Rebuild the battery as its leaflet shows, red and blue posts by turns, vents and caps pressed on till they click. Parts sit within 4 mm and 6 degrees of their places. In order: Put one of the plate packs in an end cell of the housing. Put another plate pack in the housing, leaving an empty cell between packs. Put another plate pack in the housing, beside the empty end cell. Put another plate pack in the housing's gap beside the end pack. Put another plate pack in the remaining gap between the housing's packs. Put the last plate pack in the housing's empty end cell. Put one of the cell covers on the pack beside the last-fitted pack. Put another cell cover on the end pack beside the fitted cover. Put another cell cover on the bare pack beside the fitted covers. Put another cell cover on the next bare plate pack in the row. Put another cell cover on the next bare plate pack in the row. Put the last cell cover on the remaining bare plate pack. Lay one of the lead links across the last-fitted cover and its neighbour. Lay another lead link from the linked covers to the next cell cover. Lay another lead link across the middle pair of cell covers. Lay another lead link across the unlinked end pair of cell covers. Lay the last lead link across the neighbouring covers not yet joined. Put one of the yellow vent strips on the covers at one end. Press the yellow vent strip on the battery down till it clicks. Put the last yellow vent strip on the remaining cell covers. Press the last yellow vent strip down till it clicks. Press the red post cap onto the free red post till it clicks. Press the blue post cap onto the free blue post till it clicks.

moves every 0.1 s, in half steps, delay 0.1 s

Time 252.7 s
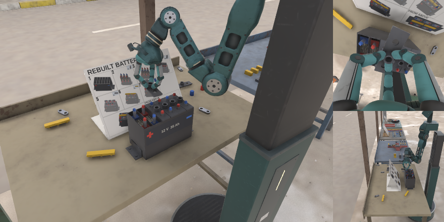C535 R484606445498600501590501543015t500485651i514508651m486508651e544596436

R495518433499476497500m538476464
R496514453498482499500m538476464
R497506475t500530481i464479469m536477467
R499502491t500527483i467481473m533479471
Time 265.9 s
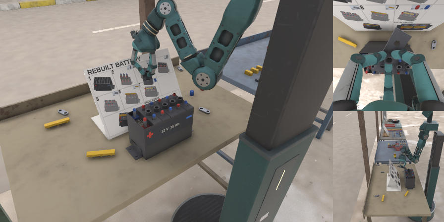C535 R480600459497600501599502515015t500486650i514508651m485509652e536593443

R488528404499462497500i459481464m542478460
R488528404499462497500t500528482i459481464m542478460
R488528409498464499500i459481464m542478460
R488526417498466499500i459481464m542478460
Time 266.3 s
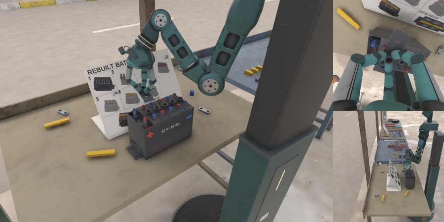C535 R477606438500600501590500543015t500486650i514508651m485509652e539595436

R491522432498472499500i459481464m542478460
R493516448498480499500i459481464m542478459
R496510468498488499500i459481464m542478459
Ri459481464m542478459
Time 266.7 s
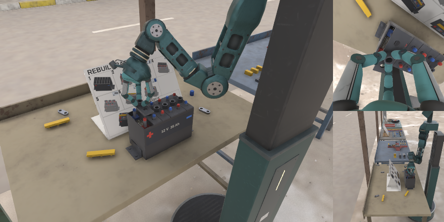C535 R475611424501600501581499559015t500486650i514508651m485509652e540595432

Ri459481464m542478460
R500498500i459481463m542478460
Ri459481464m542478460
R500500500i459481464m542478460
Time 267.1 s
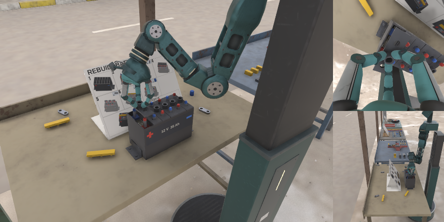C535 R475611423501600500580499560015t500486650i514508651m485509652e540595432

R499506502i459481464m542478460
R497514501500502500500t499527483i459481464m542478460
R497516501500504500500i459481464m542478460
R500514500500504500500i459481463m542478459
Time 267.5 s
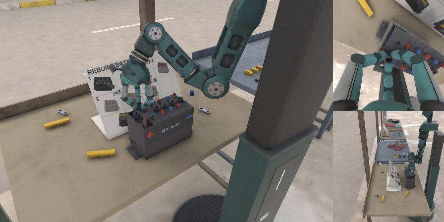C535 R475613423501600500581499559015t500486650i514508651m485509652e541595432

R500514500i459481464m542478459
R500516500i459481463m542478459
R500516500t499527483i459481464m542478460
R500518500502502501500t499527483i459481464m542478460
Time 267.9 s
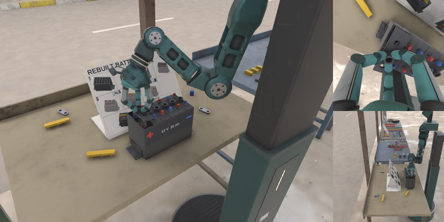C535 R475616424501600500582499558015t500486651i514508651m485509652e543596431

R500520500t499527483i459481464m542478459
R500520500500500500500t499527483i459481464m542478459
R500520500t499527483i459481464m542478459
R500520500t499527483i459482463m542478459
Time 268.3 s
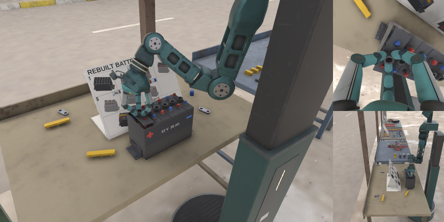C535 R475620424501600500582499557015t500486651i514508651m485509652e545596431

R500518500t499527483i459482463m542478459
R500514500t499527483i459482463m542478459
R500510500t499527483i459482464m542478459
Rt499527483i459482464m542478459
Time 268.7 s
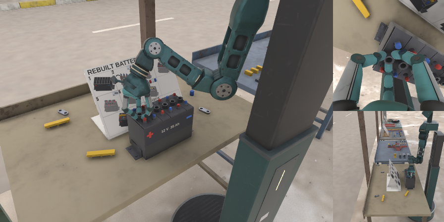C535 R475624424501600500582499557015t500486651i514508651m485509652e547596431

Ri459482464m542478460
Rt499527483i459482463m542479459
Rt499527483i459482463m542479459
Rt500514493i476489486m525487484
Rt500501500i499500500m501500500
Rt500499500i501500500m499500500
Rt500499500i501501500m499500500
Rt500499499i501501499m499500499
Rt500498500i502501500m499501500
